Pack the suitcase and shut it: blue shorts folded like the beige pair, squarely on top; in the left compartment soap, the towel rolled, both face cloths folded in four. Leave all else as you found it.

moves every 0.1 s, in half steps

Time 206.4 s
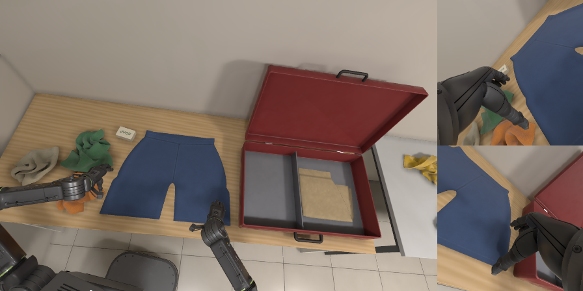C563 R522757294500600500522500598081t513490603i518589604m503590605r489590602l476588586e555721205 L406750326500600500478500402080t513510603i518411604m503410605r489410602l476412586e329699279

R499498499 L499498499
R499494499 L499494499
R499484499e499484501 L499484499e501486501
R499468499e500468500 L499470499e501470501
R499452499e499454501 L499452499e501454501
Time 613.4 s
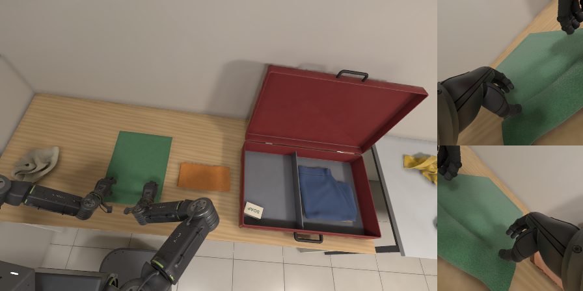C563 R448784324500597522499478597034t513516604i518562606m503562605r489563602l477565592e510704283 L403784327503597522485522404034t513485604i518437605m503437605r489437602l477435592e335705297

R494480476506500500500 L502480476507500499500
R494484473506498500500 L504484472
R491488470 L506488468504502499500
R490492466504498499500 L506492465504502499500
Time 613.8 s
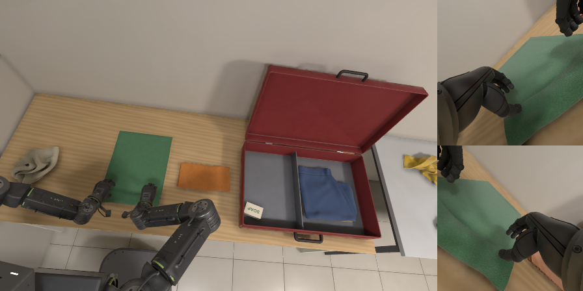C563 R447781320499597525499475597034t513516604i518562606m503562605r489563602l477565592e511705282 L404781323504597525485525404034t513484604i518437605m503437605r489437602l477435592e334706296

R489494464504498499500e505522487 L507494463504502499500e495520488
R489496464506498500500e506526483 L507496463504502499500e493524487
R493496474e506520486 L505496473503502500500e495520488
Re505510493
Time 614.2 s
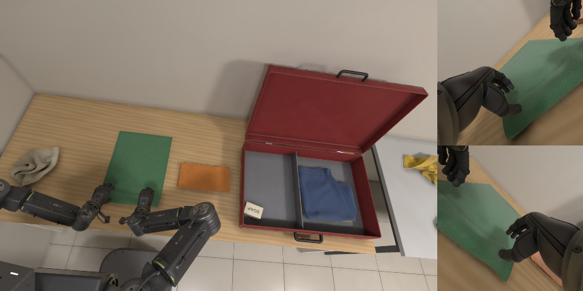C563 R445780315499596528498472596034t513516604i518562606m503562605r489563602l477565592e512708280 L405780318505596527484528405034t513484604i518437605m503437605r489437602l477435592e333709295

hold
hold
hold
R497506494499500499500t500501500l500499499 L499506493l500501500
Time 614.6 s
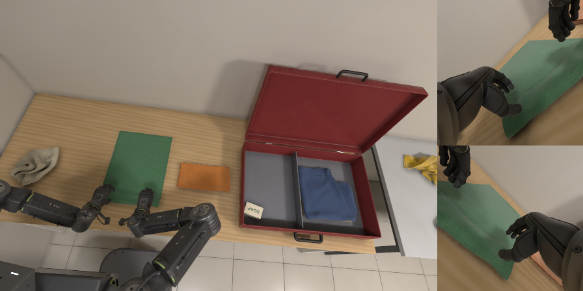C563 R445780315499596528498472596034t513516604i518562606m503562605r489563602l477565592e512709280 L405780317505596527484528405034t513484604i518437605m503437605r489437602l477435592e333709294

R498512489497500500500e502516490 L498512486499500501500t500495500i500503500m500501500e496516490
R496518484e502524485 L497518481497500500500t500499500i500501500e494524484
R498518483497500500500e505526482 L497518481497500500500e491526481
R496518484497500500500 L497518481497500500500i500499500e491526481
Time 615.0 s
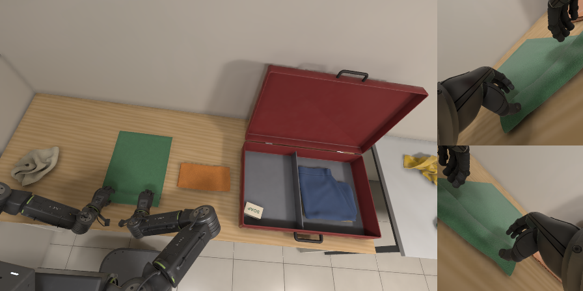C563 R444783313499596527498473596033t513517604i518562606m503562605r489563602l477564591e512712278 L404783315505596526484527405031t513482604i518439605m503438605r489437602l477436592e332712292

R498520486 L497520481e491526481
R496524490 L498524489e494528481
R499528496 L499526496e497526481
R500530500 L499530499
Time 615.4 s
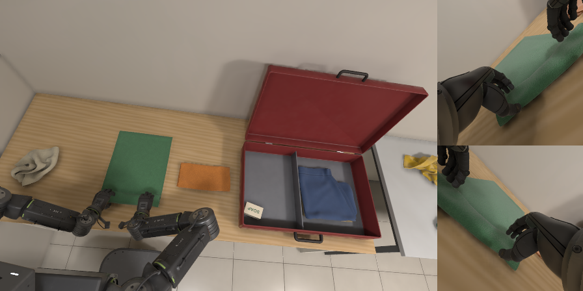C563 R444787311499597526498474597033t513517604i518562606m503562605r489563602l477564591e512714277 L404787313504597525484526405032t513483604i518438605m503438605r489437602l477436592e331717289

R499528501 L499530501
R501522501 L500524500500500500500
R500516500 L500516500
R500512500 L501510499
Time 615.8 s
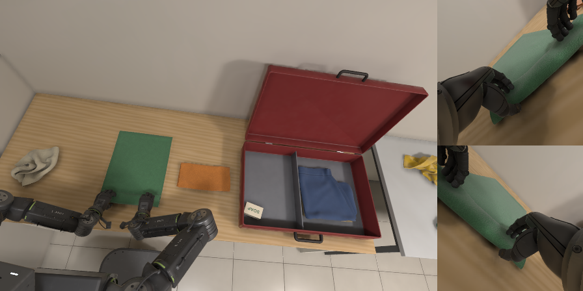C563 R444791312499597526498474597033t513517604i518562606m503562605r489563602l477564591e510716276 L404791313504597525484525405032t513483604i518438605m503438605r489437602l477436592e331719288

R499508499 L500508500
hold
hold
Lm500499500
Rt500503500i500496500m500497500r500496500l500496500 Lt500498500i500503500m500503500r500503500l500502500
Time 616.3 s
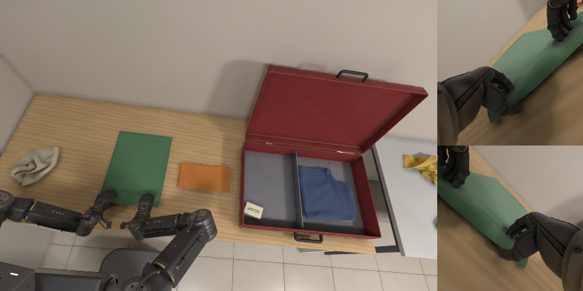C563 R444792312499597526498474597033t513517604i518562606m503562605r489563602l477564591e510717276 L404792314504597525484525405032t513483604i518438605m503438605r489437602l477436592e332720288

R501500499t500508500i500491500m500492500r500491500l500490500 Lt500492500i500508500m500508500r500509500l500508500
Rt500505500i500495500m500495500r500494500l500494500 Lt500493500i500507500m500506500r500507500l500507500
Rt500510498i500495498m500498499r500495500l500495500 Lt501492499i500504499m500502500r500506500l500506500
Rt502521493i499489496m500495498r500495500l500496500 Lt502481494i499510497m500505498r500505500l500505500
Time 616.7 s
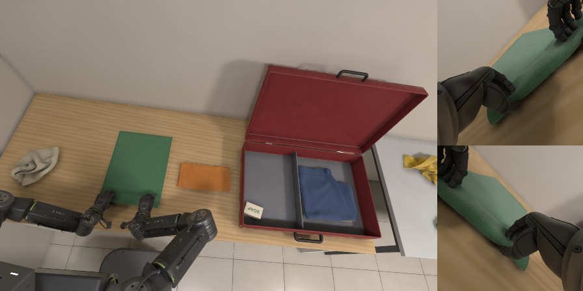C563 R444792312499597526498474597019t513525604i518555605m503557605r489555603l477556591e510717276 L404792314504597525484525405018t513475604i518444605m503444605r489445602l477443592e332720288

Rt503530487i499483494m500491497 Lt503471488i499516494m500508497r500505500l500505500
Lt503474488i499515495
Ri500488496r500498499l500498500 Lt502482491i500512496m500506498r500503500l500503500
Rt503517491i500487496m501495499r500498500l500498500e505506493 Li500513496m500505499r500503500l500503500
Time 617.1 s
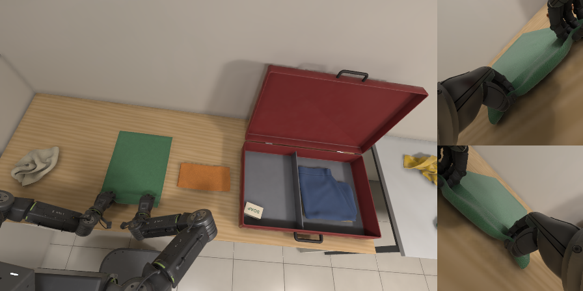C563 R444792312499597526498474597001t514537600i517551604m503551603r489551602l477552591e510717276 L404792314504597525484525405001t514463601i518449604m503450603r489449602l476448592e332720288

Rt503518491i500486496r500497500l500497500 L499500499t502482491m500506499r500503500
Rm501494499e508512485 Li499515495r500503500l500503500
R501502499i499485495m500494498r500497500l500497500 Lt501483491i499514495m501506498r500503500
Rt502516493i499487496r500497500l500497500 Lt500487494i499512496m501505499r500503500l500503500
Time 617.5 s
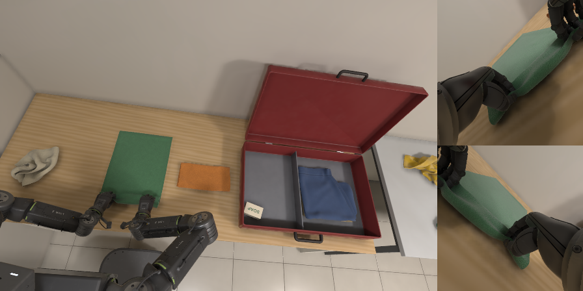C563 R444792312499597526498474597001t514537601i517550605m504550604r489548603l476549591e511718274 L404792314504597525484526405000t515464601i518450605m503451604r489453603l476451592e332720288

Rt501511496i499490497m500496499 Lt500491497i499509497m500503499
Rt501507498i500492498m500497500 Lt499495499i499507498m500502500
Rt500504499i500494498m500498500r500498499l500498500 Lt499498500i499505499m500501500r500502500
Rt501512495i500489496m500496498 Lt500490496i500510497m500503499l500501500
R500500500t503522488i499484493m500493497r500498500 L499500501t501480490i499516494m500507497
Rt503524487i499483493m500492497 Lt502477487i499517493m500508497
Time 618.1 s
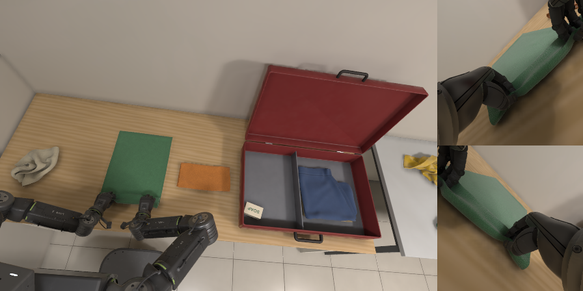C563 R444792312499597526498474597001t513536602i517549605m503549604r489545602l476546591e511719274 L404792314504597525484525405001t515464602i518450605m503452604r489455603l476454592e332720288

R499498501 L499498501t502477487i499517493
Li500518493m501507497l500501500
R500500500t504524487i502482493r500499499l500499500 Lt503477487m501507497r500501499
R500500492m501492497 L498498491t503476487m501508497
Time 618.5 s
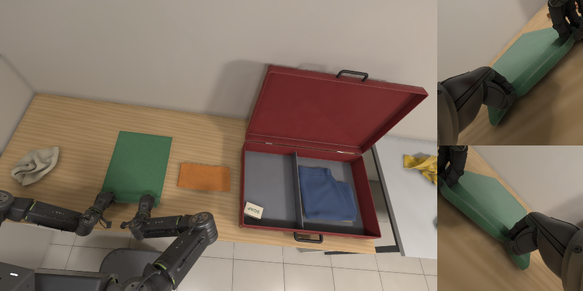C563 R444792312499597526498474597000t513537602i518549605m503548605r489544602l476545591e511719274 L404792314504597525484525405000t514464602i517450605m504453605r489456602l476455592e331720288

R500498476497500500500i501482492r500499500 L497496479497500500500i500519492r500502500l501501500
R497496462i497482492r500498500l500499500 L497496465
R496494455496500501500t502524486m501492496 L498494456t503475486m500508496l500502500e488518481
R496494452497500500500e511518476 L498494453497500500500e484526471
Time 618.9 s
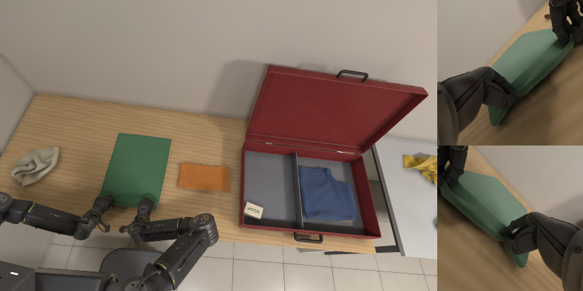C563 R444791307499597524498476597000t515537602i525546605m504547605r489542602l476544591e512719273 L403791309504597524484524404000t514463602i516450606m503453605r489458603l477456592e330721286

R498492450497500500500i492485493l500499500e516524467 L498494453496500501500i501520492e479534460
R498492450497500500500i491486494e514524465 L499494452e475544444
R498494450497500500500e514526460 L498494453e472552428
R499494460497500500500i495483493e513524461 L497494462499500501500m501508496r500501500e475546431
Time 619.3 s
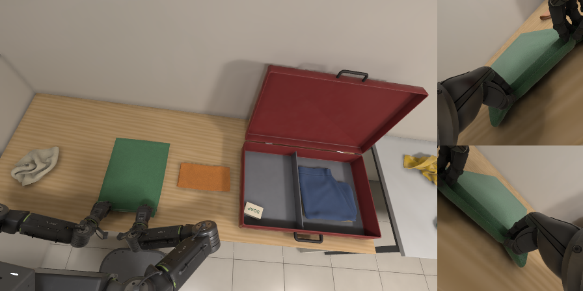C563 R443790299499597522498478597000t513538602i516550606m503547604r489542602l476544591e514723267 L403790301504598522484522404000t512464603i513450606m503454605r489458602l477457592e326727278

Ri499480491e508518471 L497496476e484530453
R499498487
Rt503523487
hold
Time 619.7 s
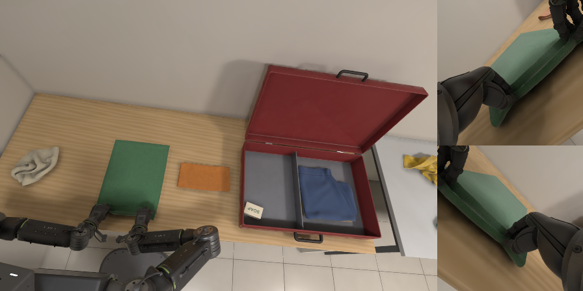C563 R443790297499598522498478598000t515538602i519550606m504547605r489542602l476544591e515725264 L403790299503598521483522404000t512464603i513450606m503454605r489459603l477457592e324731272

hold
hold
R501494504494500500500 L500494503494500500500
R500490511489500500500 L501490510487500501500
R501486518483500499500 L501486518483500502500
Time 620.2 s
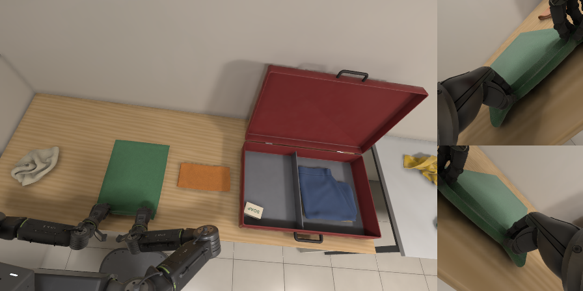C563 R443789297499598519498481598000t515538602i519550606m504547605r489542602l476544591e516725264 L403789300503598519483519403000t512464603i513450606m503454605r489459603l477457592e324730273

R501486521480500499500 L501486521480500502500
R502488523475500499500 L502488523477500505500
R502490526472500499500 L502490526474500505500
R500492527469500499500 L502494526470500506500
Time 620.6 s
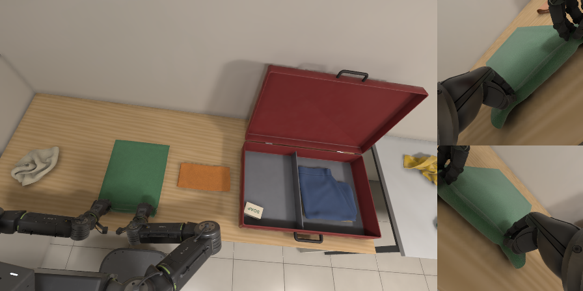C563 R444788301500600506498494600000t515538602i519550606m504547605r489542602l476544591e516721267 L403788303501600507483507402000t513464603i514451606m503454605r489459602l477457592e324727276

R500494530469500499500t502524486m500492496 L502494528469500504500
R500498530469500499500 L503496530467500506500
R502498528469500499500e490472531 L503498530469500504500
R500500527473500500500e489476529 L502500528474500505500
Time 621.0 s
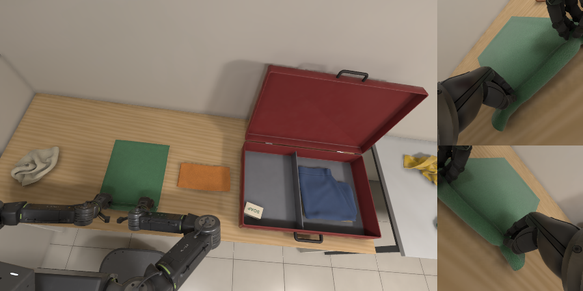C563 R444787305501599489498511599000t515538602i519550606m504547604r489542602l476544591e515717272 L403787308498599489483489402000t513464603i514451606m503454605r489459602l477457592e326724281

R500502527480500499500e488482525 L502504526480500502500t504474485
R500506524484500501500e488488519 L500504524484500501500
R500506524486500499500 L502506523486500502500
R501508521487500501500 L501506521487500504500
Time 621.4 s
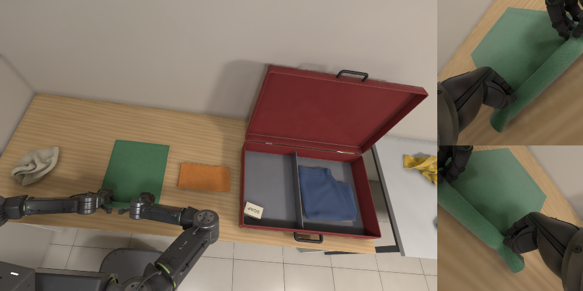C563 R444788309500598478498522598000t515538602i519550606m504547604r489542602l476544591e513715275 L404788312497598478483478404000t513464603i514451606m503454605r489459602l477457592e328722284

R501506521489500500500t502524487m500492497 L501506521489500502500t504474486
R501506518500500500500t500516492i498485494m500496498r500503501l500503501 L501504518500500500500t503482491i503515494m501504498r500497500l500497500e508494509
R502502514511500500500t498499499i499496497m500503500r500507500l500509501 L501502516511500498500t501498499i503504498m500497500r500494500l500493500e503498503
R501502510520500501500t497488502i499504499m500507501r500512500l500511500 L500502511520500498500t500510501i503496499m500492500r500490500l500486500
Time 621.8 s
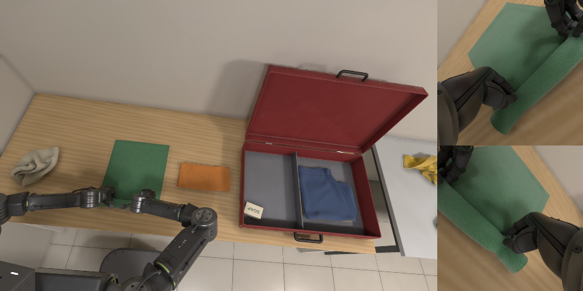C563 R444789313500597476498524597000t515538602i518550606m503547604r489545602l476547592e512714276 L404789315496597476484476404000t514465603i516451606m503453605r489456602l477454592e330721285

R501500507524500500500t497485502i499504499m500508501r500508500l500507500 L500500508524500497500t498512501i502494499m500492500l500489500
R500500508525500501500t498485503i499505500m500507501r500507500l501506500 L501500507526500495500t498513502i502494500m500493501r500493500
R500498508525500501500t499490501i500502500m500502500r500502500l500503500 L501498507526500495500t499508501i501497501m500498501r500495500
R498498507525500501500t499488500i500505500m500505500r500507500l500507500 L501498507526500495500t500507500i500494500m500495500r500492500l500494500
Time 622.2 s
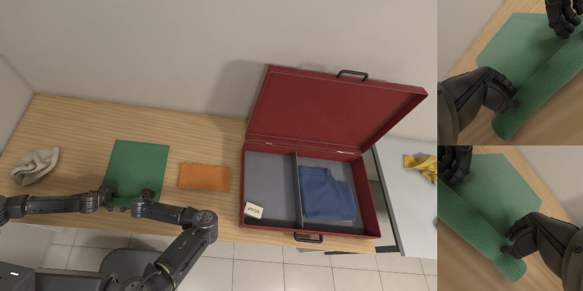C563 R444789315500599489498511599020t513523605i517555605m503555605r489554602l477556592e513716275 L404789317498599489483489402020t512477605i518445605m503445606r489447602l477444592e329723284

R500496506528500501500t499485499i500509500m500508500r500509500l500509500 L501496507526500495500t500508500i499492500m500492500r500492500l500491500
R500496506528500501500t500486499r500509500l500509500 L500496506527500494500t500507500r500491500
R500496506528500501500t500489499 L500496506528500496500t500506500
R500496506528500501500t500494499 L500496506528500496500i500498500
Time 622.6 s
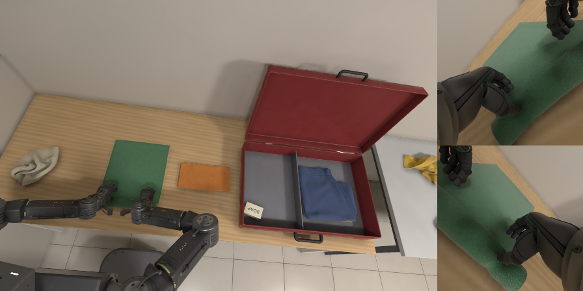C563 R444789317500600504498496600042t512509604i517563605m503563605r489563602l477565592e514719272 L404789319501600504483504402035t513485604i517437605m503437606r489437602l477435592e327725281

R500496506528500501500t500498500e502512490 L501496504528500496500e499510490
R501494504528500501500t500502500 L501494504528500496500
R500490503528500501500t500504501 L500490503526500495500
R501484499523500501500t500505501 L500484500521500497500t500499500
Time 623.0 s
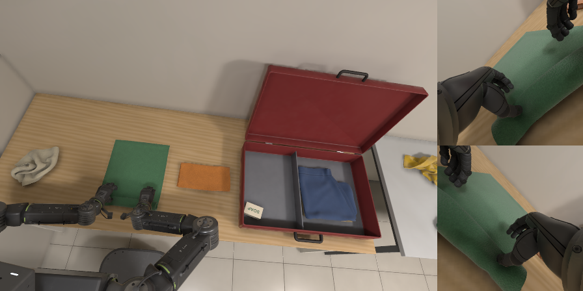C563 R444788318499598519498481598043t512508604i517564605m503563605r489564602l477566592e514721270 L405788321503598519483520403038t513487604i517436605m503437606r489436602l477435592e327727279

R500478494517500501500t500506501 L500478494517500498500
R499472490513500499500t500505500 L500472489513500499500t500498500
R498470483511500500500t500504500 L498470483511500498500
R498474474 L497474476
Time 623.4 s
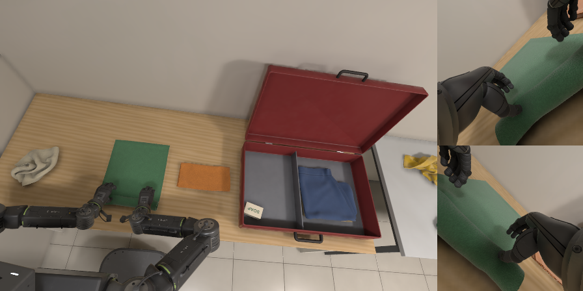C563 R444784317499596528498472596037t513514604i517564605m503563605r489564602l477566592e515721269 L405784320504596528484528405037t513486604i517436605m503437606r489436602l477435592e326727278

R497478467506500500500 L497478467
R499484460 L499484460504500499500
R497488459503500500500 L499488457
R498492469503500500500 L497492467
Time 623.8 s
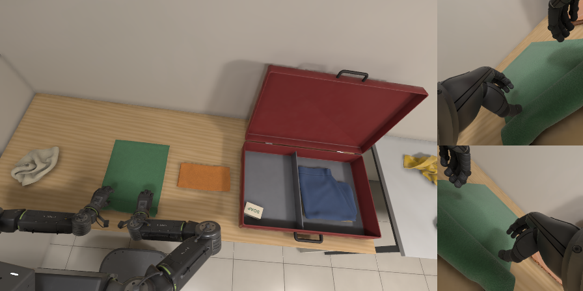C563 R444781312499595530498470595036t513515604i517564605m503563605r489564602l477566592e517722266 L404781314505595530484531406036t513485604i517436605m503437606r489436602l477435592e324728276

hold
R500498492
hold
hold
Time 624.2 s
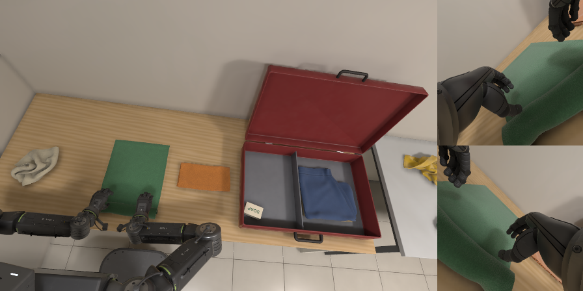C563 R444780310499595531498469595036t513515604i517564605m503563605r489564602l477566592e517723265 L404780312505595531484531406036t513485604i517436605m503437606r489436602l477435592e323728275

hold
hold
R498504483497500500500t500502500i500498500m500499500r500499500l500499500e502514485 L501506483499500501500t500498500i500502500m500501500r500501500l500501500e499516482
R497512467t500505500i500497500m500498500e503524468 L498512469496500501500t500494499m500502499e497526465
R498518453494500500500t500501500i500498500m500499500e503534456 L498516456494500500500t500498500m500501500e495534453
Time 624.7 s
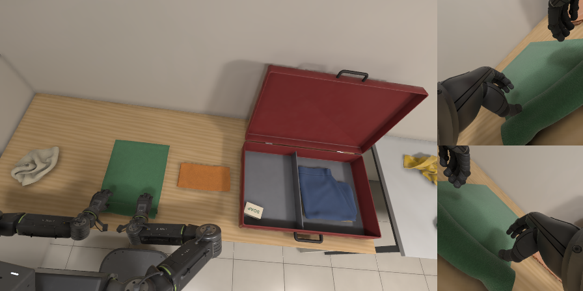C563 R444781308499595530498470595034t513516604i517562605m503563605r489563602l477565592e517724263 L404781310505595529484530406034t513484604i517438605m503437605r489437602l477435592e323730273

R498518448494500500500e503534451 L496518452494500500500t500494500i500503500m500502500e495532450
R497520446492500500500t500499500e503534451 L498520450493500501500t500502500i501500500m500499500e496532449
R496520449e501532450 L498520453t500502500i500499500m500499500e499532449
R497524465e497528459 L500524467496500501500m500499500e500526456
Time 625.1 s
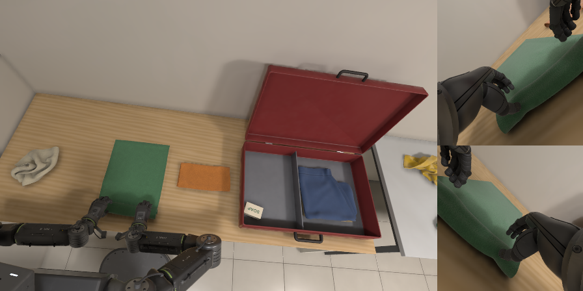C563 R443784299499597526498474596033t513517604i517561605m503562605r489563602l477565592e517730255 L403784303505597526484526405031t513482604i518439605m503438605r489437602l477436592e322735264

R499526482e496522469 L499526484e504522466
R500530494e494518476 L499530496e505518473
R501530501e492518480 L499530501e507516478
R500524503e494516481 L499524501e505514479
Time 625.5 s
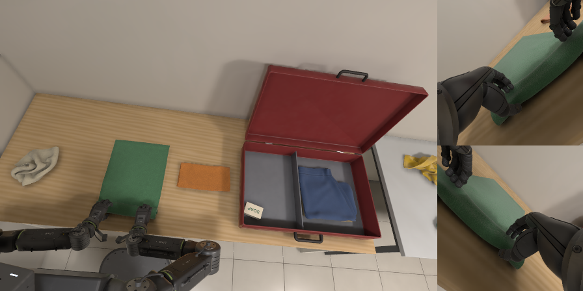C563 R443789297499597526498474597033t513517604i517562605m503562605r489563602l477565592e517733251 L403789301504597525484525405033t513484604i517438605m503437605r489437602l477436592e323738259

R500516500500500500500e495514483 L500518500e505512482
R499512499e497512481 L500510500e505510482
R500508500e498510483 L500508500e504510483
R501506499
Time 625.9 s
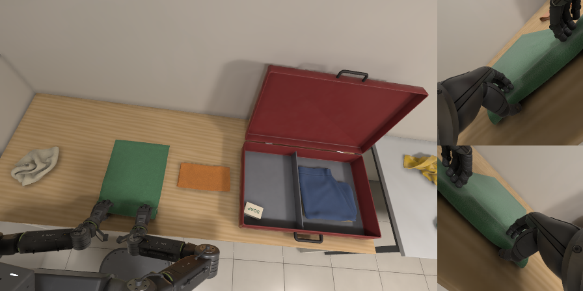C563 R443792298499597525498475597033t513517604i517561605m503562605r489563602l477565592e516735248 L403792301504597525484525405033t513484604i517438605m503437605r489437602l477436592e323740256

hold
hold
Rt500503500i500497500m500497500r500497500l500499500 Lt500498500i500502500m500503500r500503500l500502500
Rt500508500i500492500m500491500r500491500l500493500 Lt500492500i500508500m500509500r500509500l500507500
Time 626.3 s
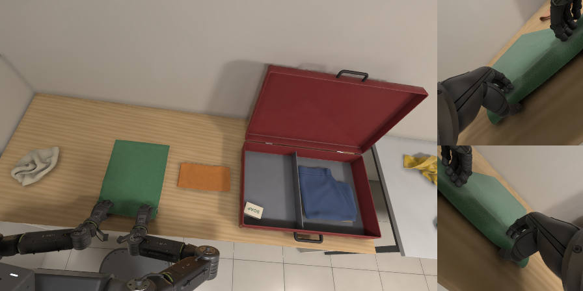C563 R443792298499597525498475597030t513518605i517560605m503561606r489562602l477564592e516736247 L403792301504597525484525405032t513483604i517438605m503439605r489439602l477437592e324741255

Ri500493500m500493500r500493500 Lt500489500i500511500m500512500r500512500l500511500
Rt501513497i500494499m500496499r500494500l500492500 L500500497t500496500i500504500m500503500r500505500l500506500
Rt502524491i500487496m501493497r500494500l500493500 Lt501488497i500506498m500503498r500505499l500506500
Rt503530486i499483494m501491496l500494500 Lt502477491i500512496m500507497r500504500l500505500
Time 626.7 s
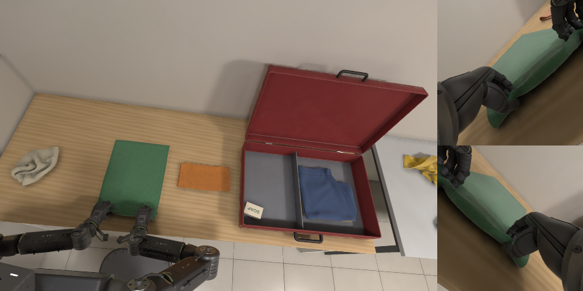C563 R443792298499597525498474597005t514535601i518551604m503554604r489553602l477555592e516736247 L403792301504597525484525405014t513472603i517446604m503446605r489447602l476446592e324741255

Rt503523489 Lt503470486i499517494m501510496
Rt502518491m500493497r500498500l500497500 Lt503477489i499513495
Ri500486495m500493498r500498500 Li499513495m501507497r500502499l500502499
R500502500t503518491i500485495m500492498r500497500l500497500 L500502500t503481490m500508497r500502499
Rt503519490 Lt503481490i500514495r500503500l500502500
Ri500484494m500491497r500497500l500498500 L499502501t503480490
